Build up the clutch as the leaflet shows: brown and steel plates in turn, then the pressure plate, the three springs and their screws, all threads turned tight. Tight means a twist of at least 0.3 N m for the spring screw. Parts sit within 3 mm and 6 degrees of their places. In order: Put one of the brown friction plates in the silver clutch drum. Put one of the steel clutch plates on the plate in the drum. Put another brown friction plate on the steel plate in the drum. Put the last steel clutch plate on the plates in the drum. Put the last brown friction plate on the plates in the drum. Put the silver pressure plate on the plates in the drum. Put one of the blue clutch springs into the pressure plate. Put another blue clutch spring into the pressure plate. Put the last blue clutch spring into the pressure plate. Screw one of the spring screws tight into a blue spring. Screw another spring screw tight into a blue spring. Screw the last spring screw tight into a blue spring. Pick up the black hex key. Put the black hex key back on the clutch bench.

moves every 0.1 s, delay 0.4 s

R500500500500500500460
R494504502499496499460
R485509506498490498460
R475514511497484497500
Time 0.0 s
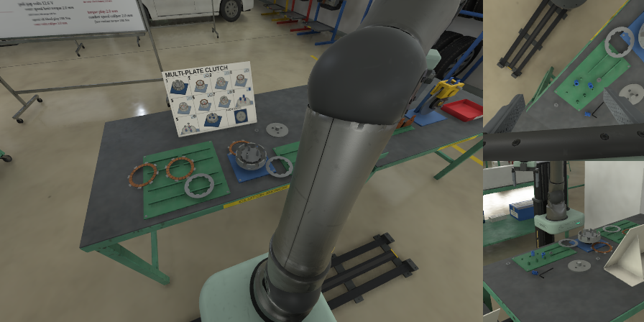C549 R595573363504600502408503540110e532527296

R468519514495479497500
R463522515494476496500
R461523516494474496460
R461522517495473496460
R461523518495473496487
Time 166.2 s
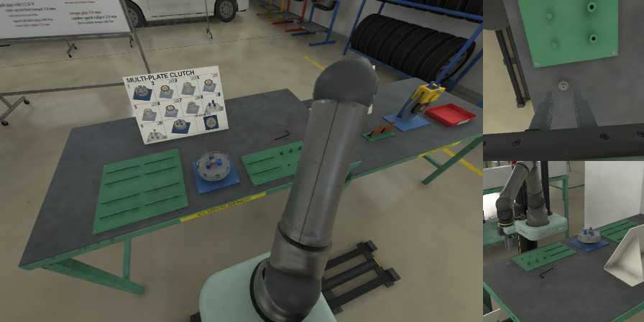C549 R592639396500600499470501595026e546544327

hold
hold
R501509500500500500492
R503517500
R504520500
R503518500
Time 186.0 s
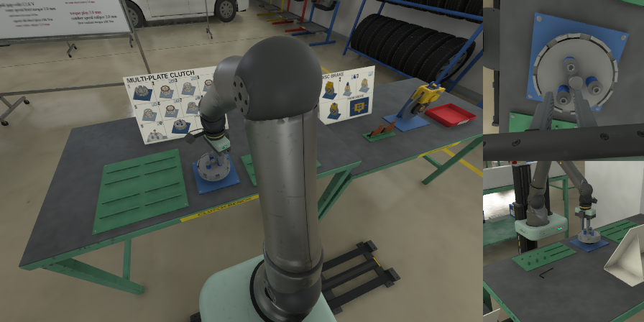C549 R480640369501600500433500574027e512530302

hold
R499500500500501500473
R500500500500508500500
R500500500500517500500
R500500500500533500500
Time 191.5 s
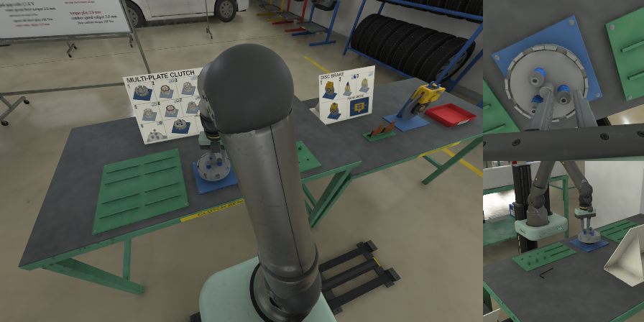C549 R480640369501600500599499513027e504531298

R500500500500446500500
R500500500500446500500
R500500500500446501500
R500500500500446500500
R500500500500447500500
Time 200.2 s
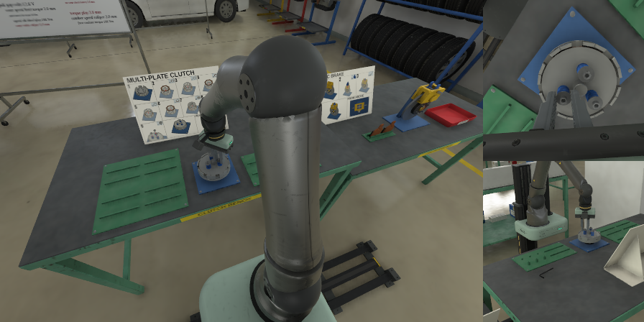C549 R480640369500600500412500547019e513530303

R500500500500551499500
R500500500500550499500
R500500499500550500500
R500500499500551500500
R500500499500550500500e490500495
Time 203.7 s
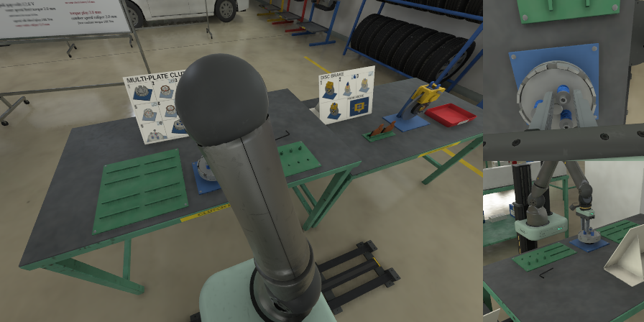C549 R480640369500600500541500409027e497532295

R500500500500499500500
hold
R500500500500502500473
R500500500500508500500
R500500500500516500500
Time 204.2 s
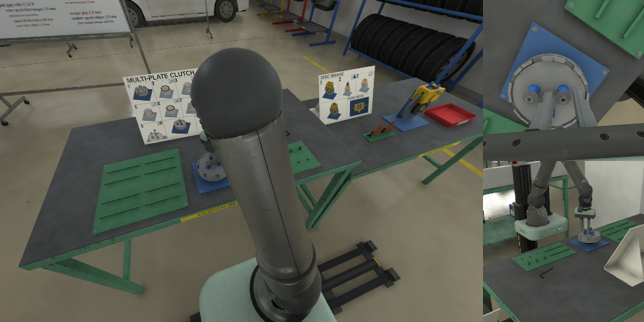C549 R480640369500600500583500444027e501531297

R500500500500529500500
R500500500500540500500
R500500500500544500500e488503495
R500500500500541500500
R500500499500526500500
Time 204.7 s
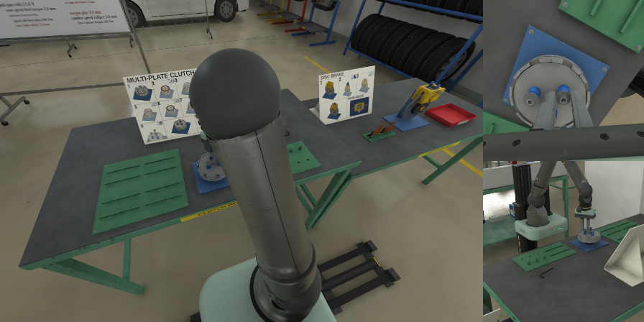C549 R480640369500600500575500434020e500531297

hold
hold
hold
R500500500500500500510
R500500500500500500507
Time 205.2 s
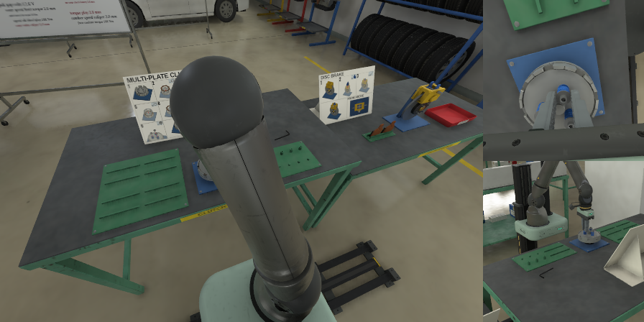C549 R480640369500600500517500401020e495532295

hold
hold
hold
hold
R501488500
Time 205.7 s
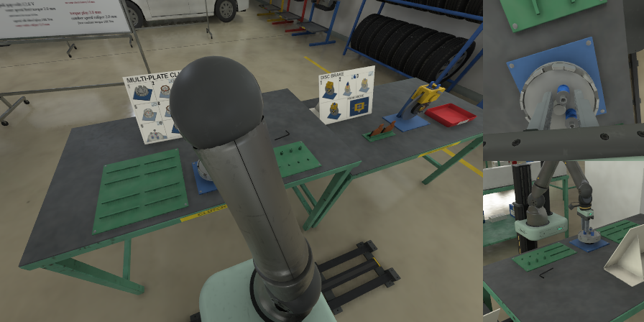C549 R480640369500600500515500401026e495532295

R502477501500498500500
R508478506500488500500
R515486512500477499500
R523495519500466500500
R529502523499457500500
R532506526500453500500
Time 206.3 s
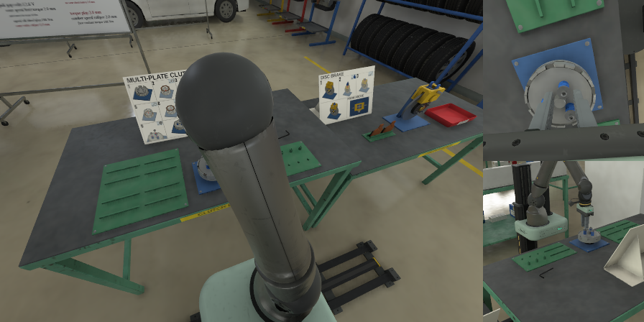C549 R480634370500600500519500402027e498531293

R532506525500453500500
R532506525500453500500
R532507525500453500500
R532506525500452500500
R532506525500452500500
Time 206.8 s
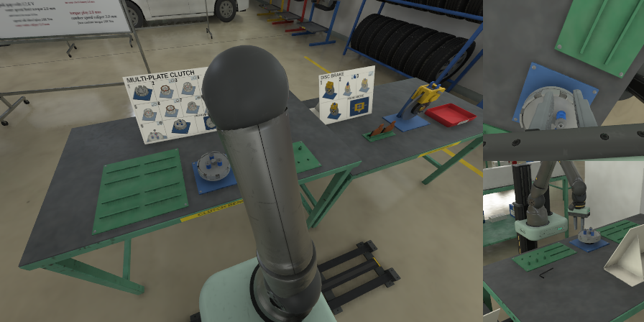C549 R495633382500600500580500440027e503532301

R533507526500453500500
R534506527500453500500
R535507528501452500500
R535507528501453500500e519514524
R536507528500453500500
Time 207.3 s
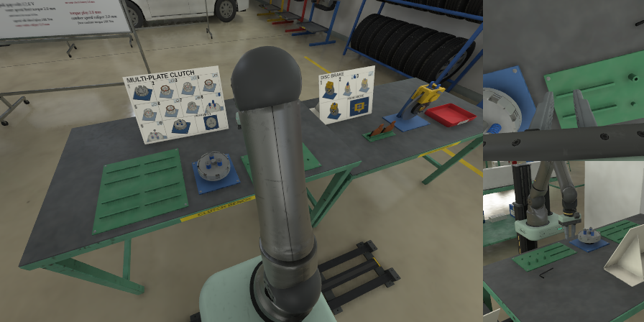C549 R513636396500600499596500526027e510536314

R535507528500453500500
R537507528500453500500
R535507528500454500500
R532507526501458500500
R528507522501463500500
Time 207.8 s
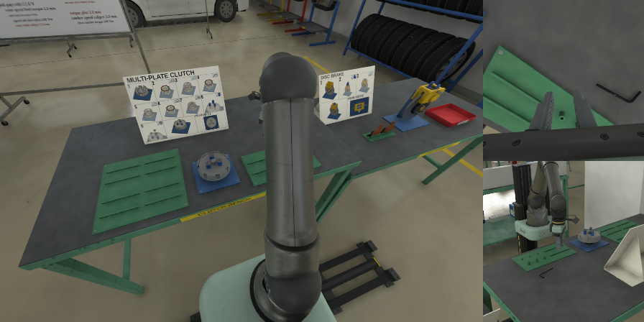C549 R532640411500600499539501592027e522544328

R520510516500474500500
R512515510500484500500
R506518505501492500500
R502517502
R500510500500500500500
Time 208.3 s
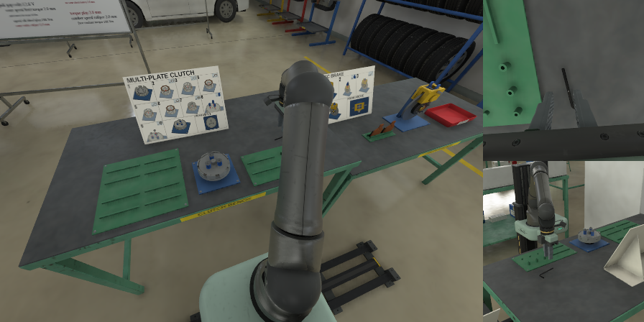C549 R549644425500600500462501593027e536555340

hold
hold
hold
R500508500500500500490
R500515500
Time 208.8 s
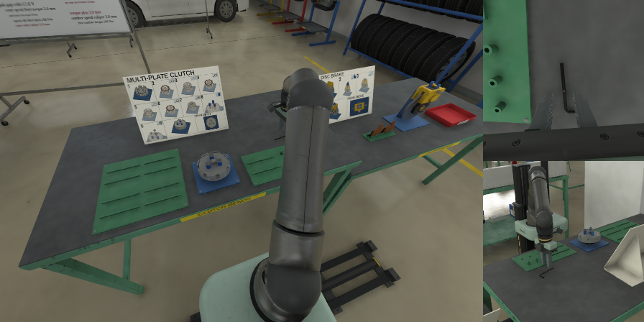C549 R552651427500600500453500588027e539560344

R500517500
R500514500
R500511499
R500509500
R500507500
R500506500
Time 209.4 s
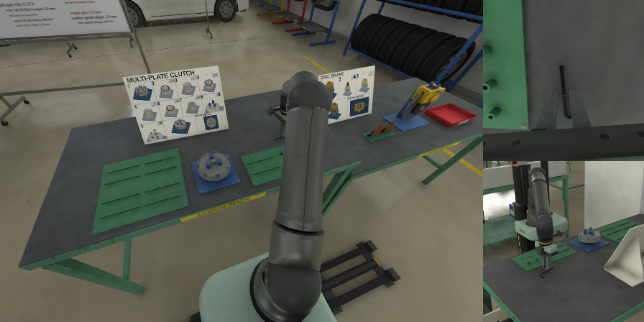C549 R552656427500600500453500588017e540562345

hold
hold
R500502500500501500483
hold
hold
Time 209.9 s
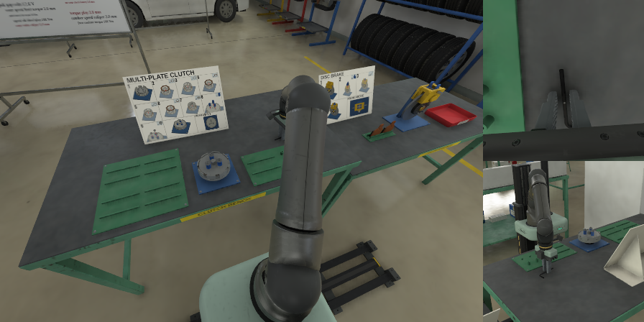C549 R552661427500600500453500588016e540564346

hold
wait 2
R500489500
R499476499499500500500
R494470495497503500500
R489472490494507499500
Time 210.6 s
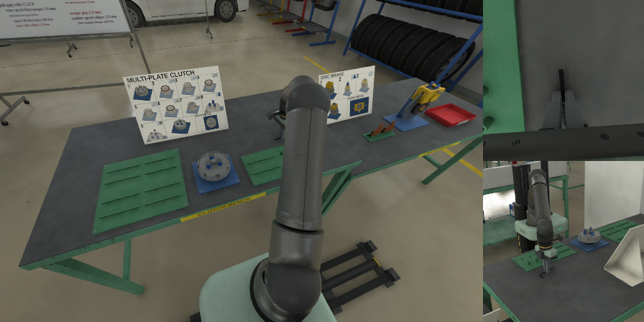C549 R552661427500600500454500589005e540564346

R485476486491511498500e484495498
R482479483489513498500e483498501
R479481482487514498500
R480481481487514498500
R480481482488515498500
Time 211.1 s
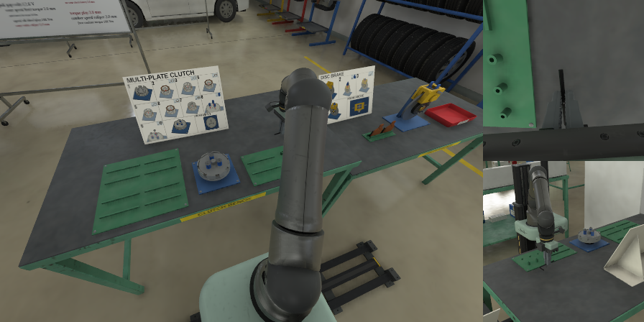C549 R549650425501600495458505591005e538560343

R479480482488515498500
R479481481487514499500
R479481482487514499500
R480481482488514498500
R479481483488514499500
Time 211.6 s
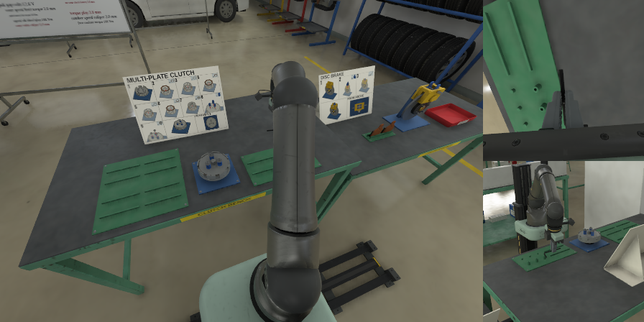C549 R539639415501596474484526595005e530559343

R478485485488514501500
R478490487488514502500
R477492488488514503500
R477493490488515504500
R478494491489515505500
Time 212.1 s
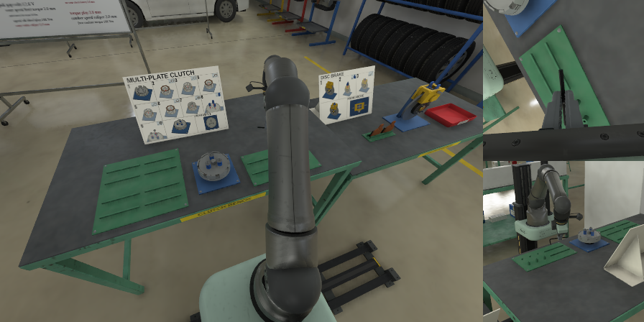C549 R527628405493588453511547587005e526559344

R478493492489514505500
R478493495489514506500
R477495499490515507500
R477495501491515507500
R477495502491514507500
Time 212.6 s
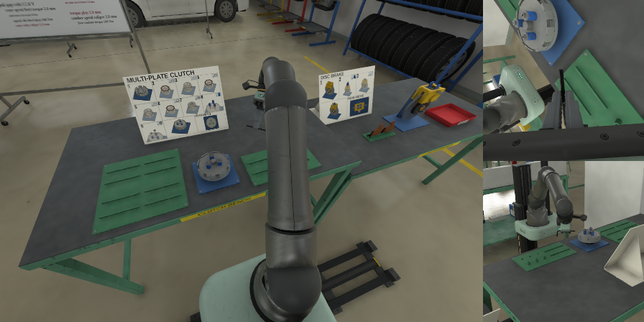C549 R514623398473575439529566569005e526562345

R478496502491514508500
R478496500491515508500e510497498
R477496497492515509500e510492495
R477497495493514509500
R477497494493514509500
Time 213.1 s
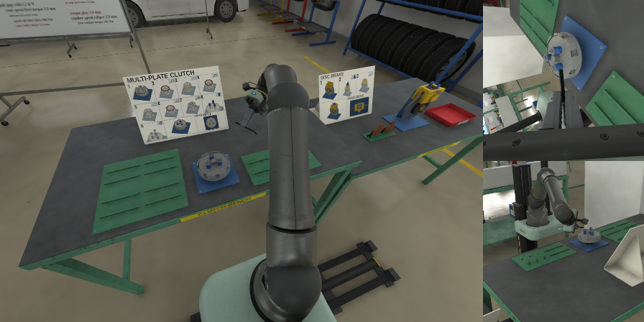C549 R502620397448558437536581546005e528564347

R478497493493515510500
R479498493494515510500
R479499493495514510500
R478501494495514511500
R479503494496515511500
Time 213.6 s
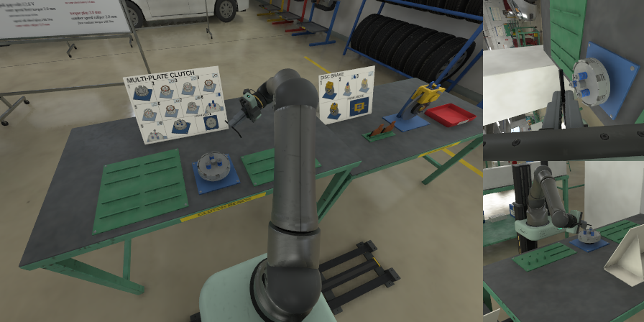C549 R489618396424538447531592522005e532560344

R480503494497514511500
R482504495497513510500
R484505496497511509500
R488507496498509507500
R493513498499506504500
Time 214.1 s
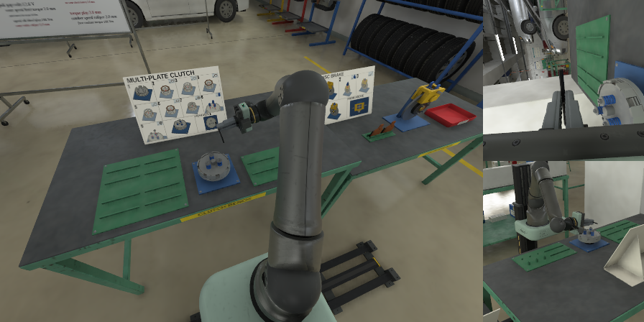C549 R477618392406516468515599506005e534554339

R497518499
R499518499
R499514500500500500500
R500508500
hold
